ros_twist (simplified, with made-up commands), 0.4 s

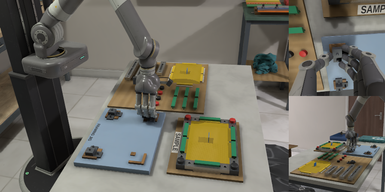R 616 -42 56, 3 -4 -100, 17 -98 4, 25, tips 0 -23 175, 30 22 178, 0 25 178, -30 18 176. Camera 1164 -1023 782, -43 75 -50, 88 48 -5

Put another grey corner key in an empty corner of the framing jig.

twist: {linear: {x: 0.001, y: 0.001, z: -0.012}, angular: {x: 0.00, y: 0.00, z: 0.00}}
gripper: {position: 0.011}
thumb: {thumb_x: 0.000, thumb_y: 0.000, thumb_z: 0.000}
index: {index_x: 0.000, index_y: 0.000, index_z: 0.000}
middle: {middle_x: 0.000, middle_y: 0.000, middle_z: 0.000}
ring: {ring_x: 0.000, ring_y: 0.000, ring_z: 0.000}
